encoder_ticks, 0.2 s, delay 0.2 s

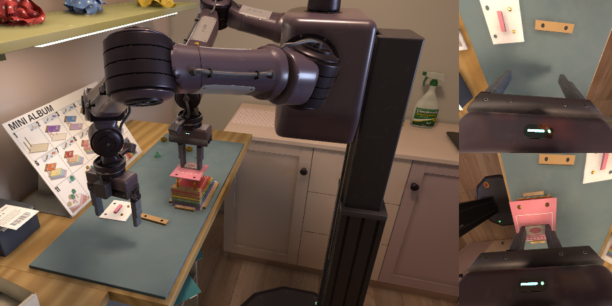R joints 103 6 -111 106 -68 7 -79, 368 33 127, 0 0 -100, 100 -3 0, 39. L joints 105 45 -127 99 -62 6 -136, 482 255 86, 0 0 -100, -99 14 0, 100. Torso joints 794. Base. Camera 68 868 615, 20 -87 -46, -97 -23 2
3219,2113,789,3257,1273,2123,1151,39,3242,2563,603,3177,1339,2116,503,100,794,0,0,2048

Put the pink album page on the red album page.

3211,2108,782,3250,1280,2115,1142,28,3242,2563,603,3177,1339,2116,503,100,794,0,0,2048
